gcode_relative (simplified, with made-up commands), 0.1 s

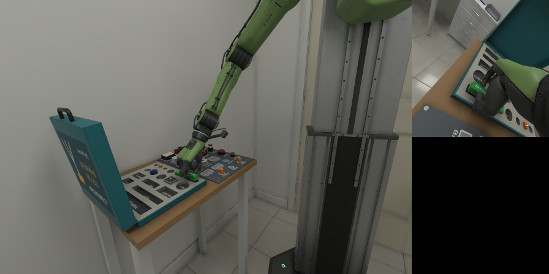R 186 -522 832, -3 -10 -99, 95 -32 0, 7, tips 18 31 107, 18 62 108, 7 45 62, -10 43 56. Base. Camera 729 -203 1159, -87 -40 -27, -40 91 -6

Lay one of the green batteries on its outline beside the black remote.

G91 G1 X-4.5 Y0.2 Z3.4 A0.5 B0.9 C-3.7 S0.0
